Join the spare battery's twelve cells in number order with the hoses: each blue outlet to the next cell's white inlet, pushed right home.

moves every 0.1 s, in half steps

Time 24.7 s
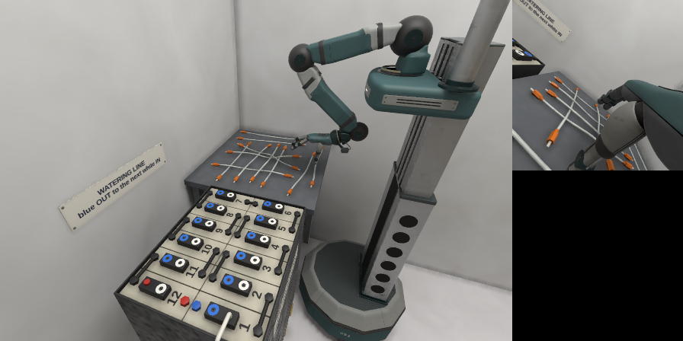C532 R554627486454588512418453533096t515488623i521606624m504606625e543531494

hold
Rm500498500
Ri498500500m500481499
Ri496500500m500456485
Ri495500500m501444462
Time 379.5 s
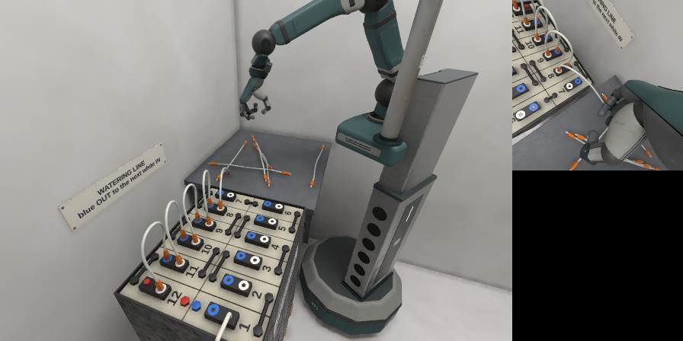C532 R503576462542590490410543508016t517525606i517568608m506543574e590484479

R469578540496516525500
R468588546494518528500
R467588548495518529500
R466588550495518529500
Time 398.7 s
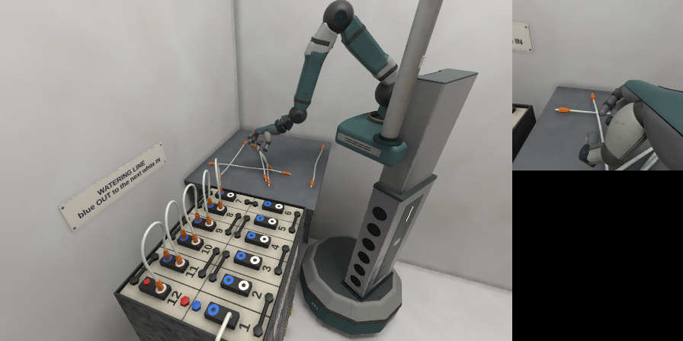C532 R502622493461585464425493565019t517523606i517570607m506544574e572498493

R561476590517506482500
R561476590515506481500
R562476591513506480500
R562476591512506477500
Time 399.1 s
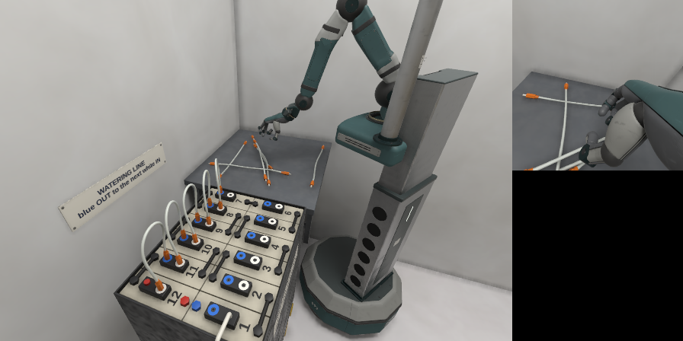C532 R515618511471592474426496568019t517523606i517570607m506544574e583490499

R562476591511506479500
R562478591511506479500
R561478592510506478500
R561476592507506479500
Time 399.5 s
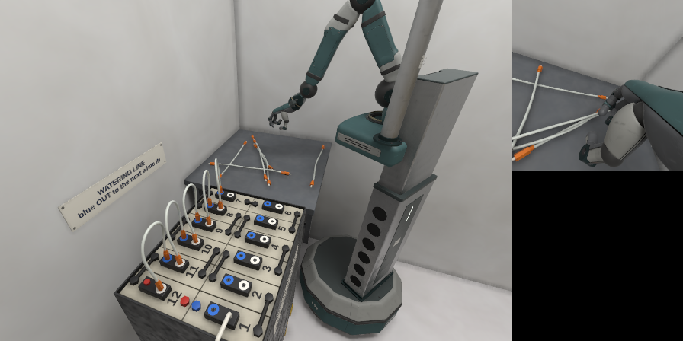C532 R528613529485597482429502570019t517523606i517570607m506544574e594484503

R561476592505506478500
R557478583503506481500
R548482571503506486500
R532486549502504492500
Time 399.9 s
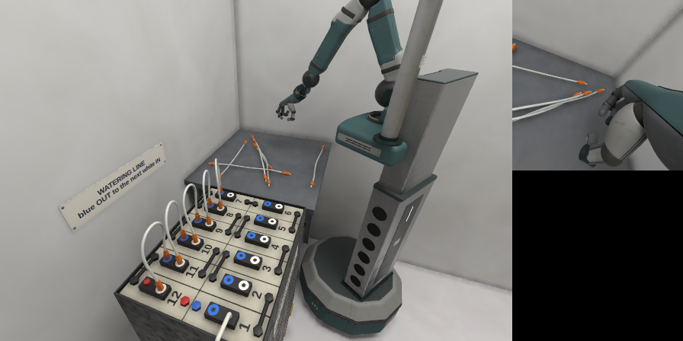C532 R539609545496599485433509573019t517523606i517570607m506544574e602482505

R518494526500502496500
R506498510
hold
R501500503
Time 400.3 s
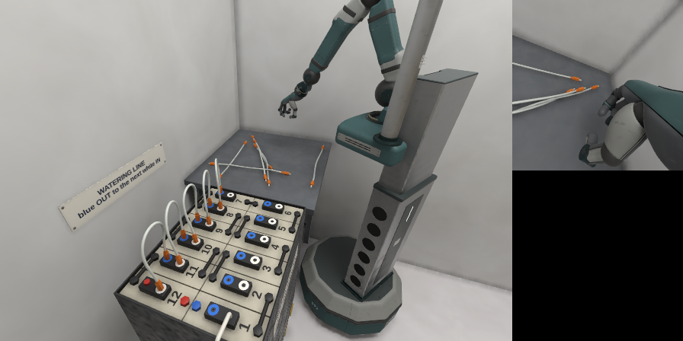C532 R541608548498599485434510574019t517523606i517570607m506544574e603481506

hold
R502500501500500500500 B499500501
R500500500 B495500509
B487500523
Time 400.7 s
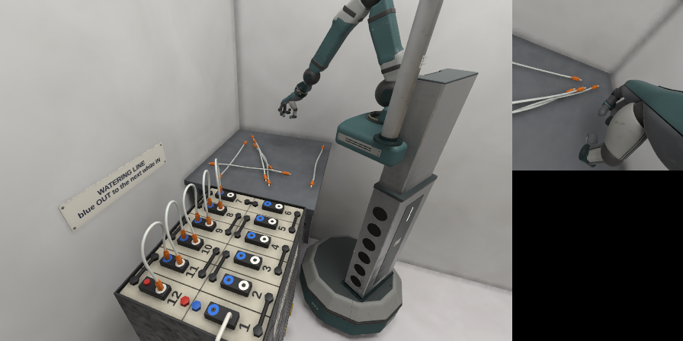C532 R541608547498599485433510574019t517523606i517570607m506544574e603481505

B477499539
B468499550
R502498496 B462499558
B460498563
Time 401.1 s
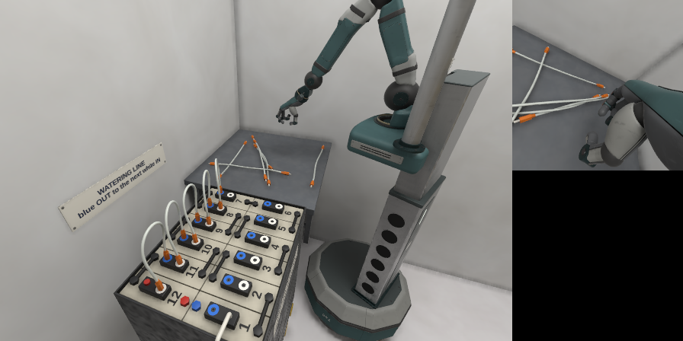C532 R538608522501599485423510563019t517523606i517570607m506544574e606481490

B460498567
B462498563
R500500500 B467499554
B475499543
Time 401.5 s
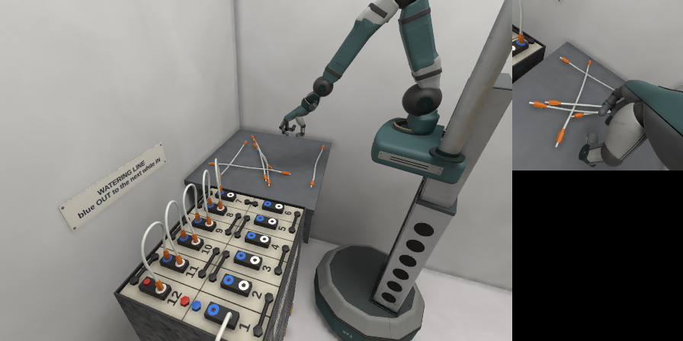C532 R541608490503599486412510547019t517523606i517570607m506544574e614481472

B485500527
B494500510
R498502504 B499500491
B500500473
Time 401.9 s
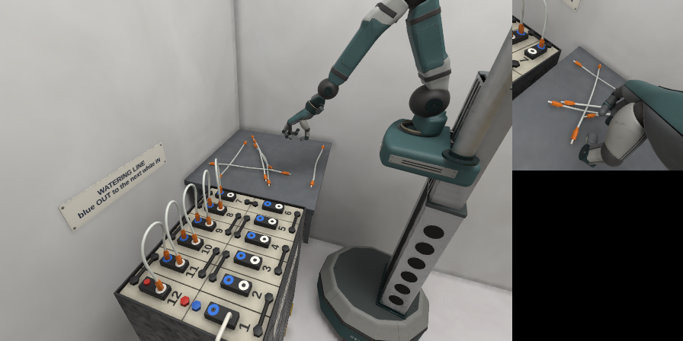C532 R543608484504599486411510544019t517523606i517570607m506544574e616481468

R501500503 B499500456
B498500443
B498500436
B498500436
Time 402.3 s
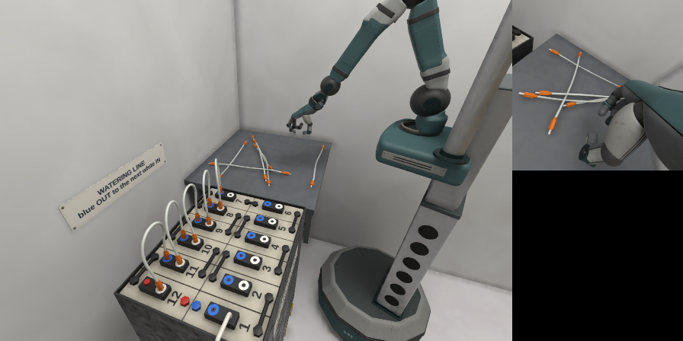C532 R550608501502599485418510557019t517523606i517570607m506544574e620481474

B498500444
B498500458
B499500477
hold
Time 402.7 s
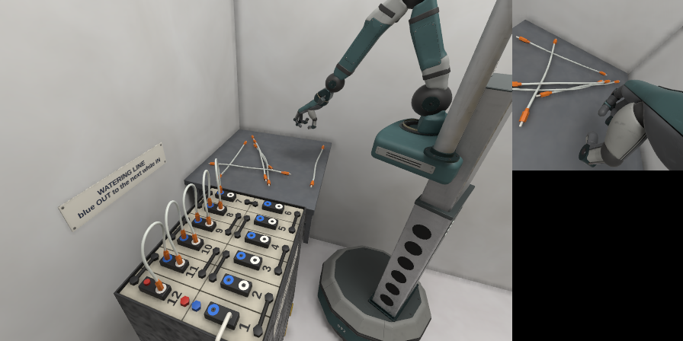C532 R558608514500599485426510567019t517523606i517570607m506544574e624481479

R500500500
hold
hold
R500500500
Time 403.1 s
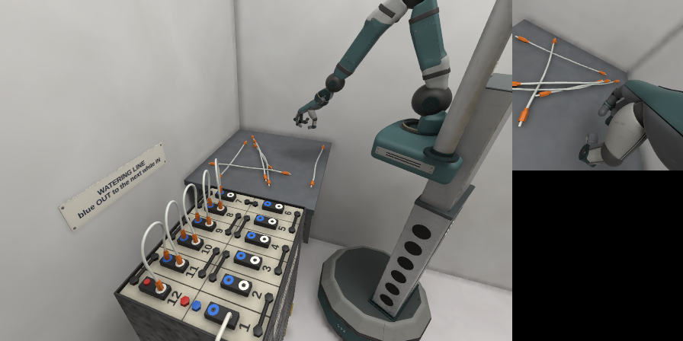C532 R558608514500599485426510567019t517523606i517570607m506544574e624481479

hold
hold
R504502502t500501500i500499500
R513512514505496498500t500503499i500498499
R527524530512492499500t500511497i501491497m500500498
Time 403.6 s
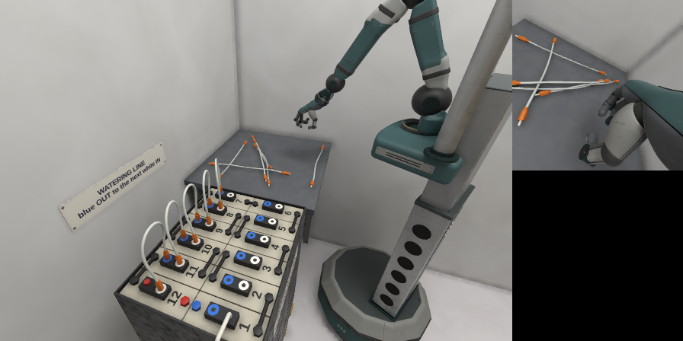C532 R558609515500599486426509566018t517524606i517570607m506544574e623482479

R544538549520488497500t500504499i501496499m500500499
R557548563527484496500t501510497i502490497m500500498
R562552570531482494500t500496502i499503502m500500502
R564552571533482490500
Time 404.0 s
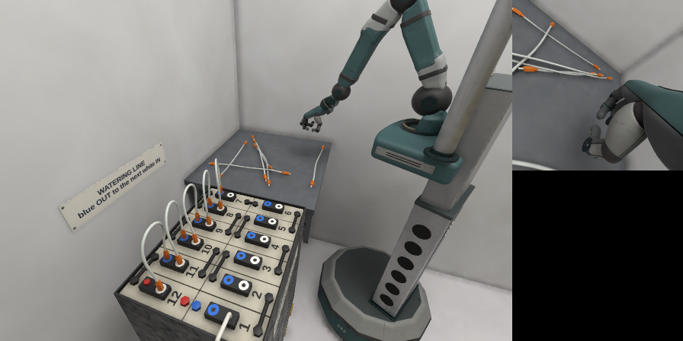C532 R569618527503600504419501559005t518533604i519562605m506544573e620485487

R565552574533482489500m500500502
R566552572534484487500
R564552571533486486500
R563554568532486483500
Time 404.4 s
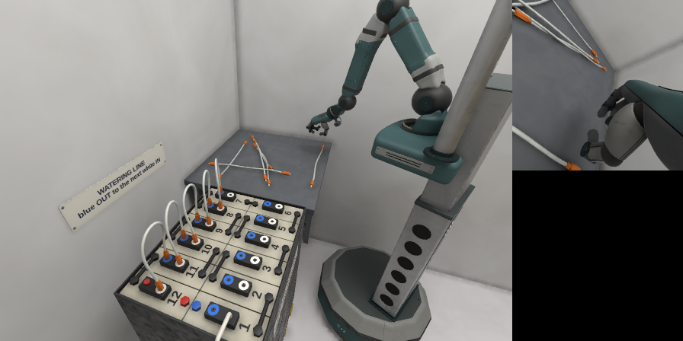C532 R581629542510596527413495549014t517527607i517567608m506544574e617493501

R560558566532486483500
R554560559530486482500
R544556549526486482500
R533550536522488485500
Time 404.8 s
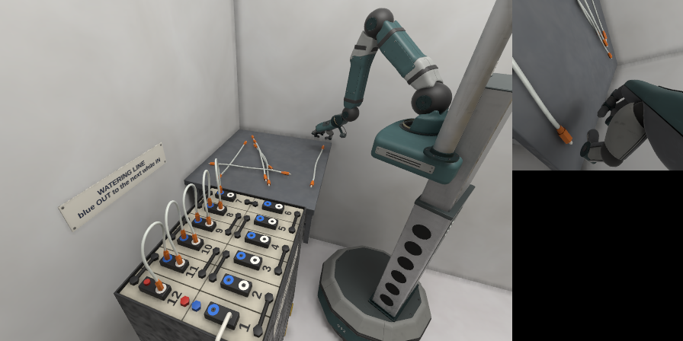C532 R592641555518586547408498539014t517527607i517568608m506544574e615506515

R521540520516490491500
R511530508510494494500
R504516505505496496500
R502506501
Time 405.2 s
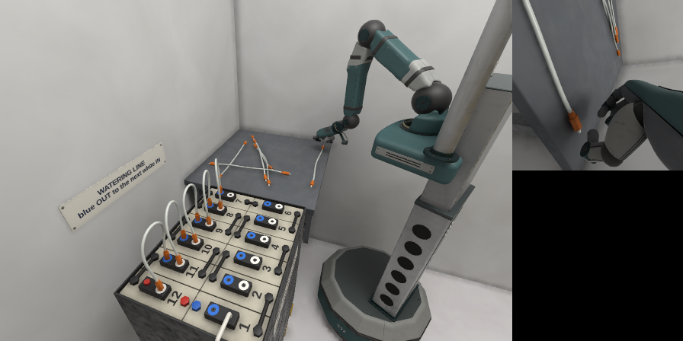C532 R595647558520581555406500534014t517527607i517568608m506544574e614514521

hold
hold
R500516500
R500534500
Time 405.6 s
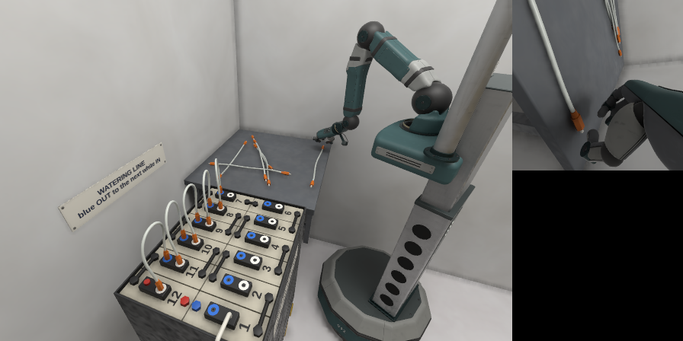C532 R595649558520581555406500533014t517527607i517568608m506544574e613515522

R500542500
R500536500
R501526498
R500516500
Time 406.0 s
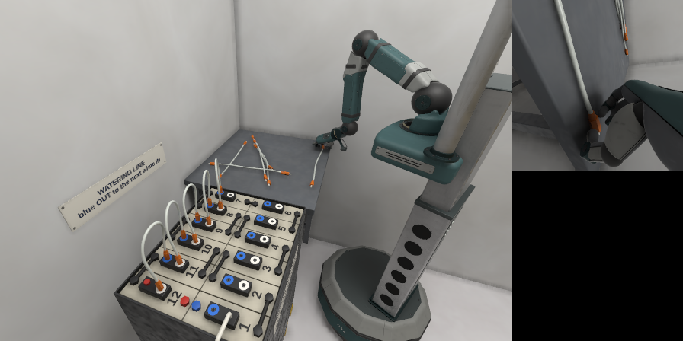C532 R595656558520581555406500533014t517527607i517568608m506544574e611522525

hold
R500504500
hold
hold
Rt501505500i501495500
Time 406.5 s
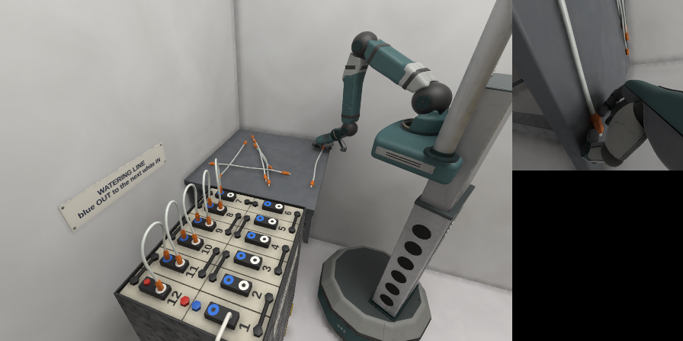C532 R595656558520581555406500534014t517527606i517568608m506544574e611523525

hold
hold
Ri500495500
Ri500495500
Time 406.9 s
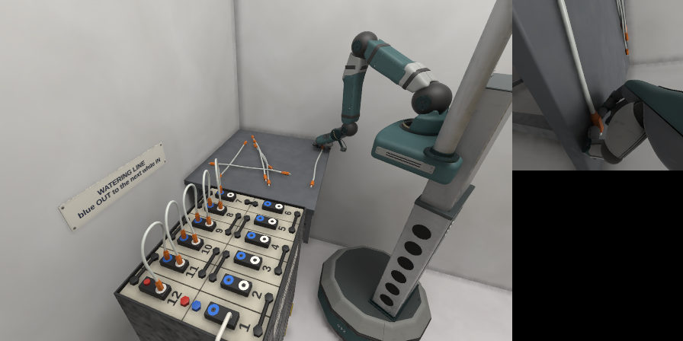C532 R595656558520581555406500534006t518531606i518562608m506544574e611523525

Rt500501500
Rt500503500i501495500
Rt500503498i501496498m500500499
Rt502513493i503487492m500500497
Rt503522486i505480485
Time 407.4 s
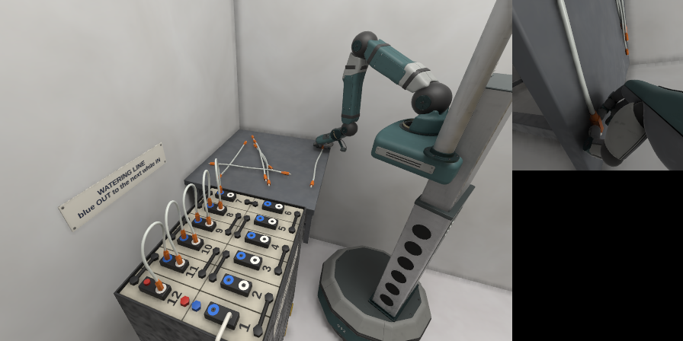C532 R595656558520581555406500534003t518533606i519559607m506543573e611523525

R500500500t503524485i504478484m500500497
R501496498t503525484i503477484m500500497
R500488500t503521488i504480487m500500497
R500484500t502516492i503483490m500500497
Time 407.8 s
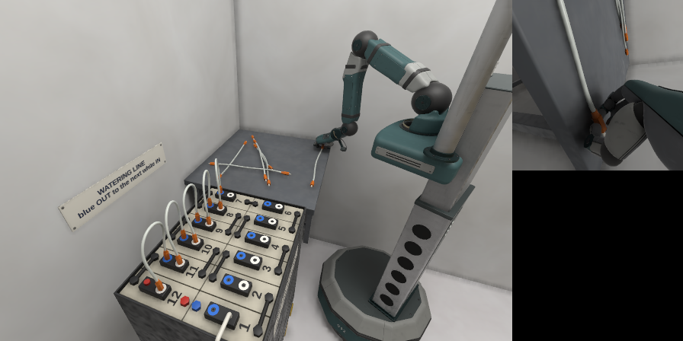C532 R595655558520581555406500533000t518536605i519558607m506544569e611522525

R502482501t501512494i502486492m500500497
R502488501t501509496i502488494m500500497
Rm500500497
hold
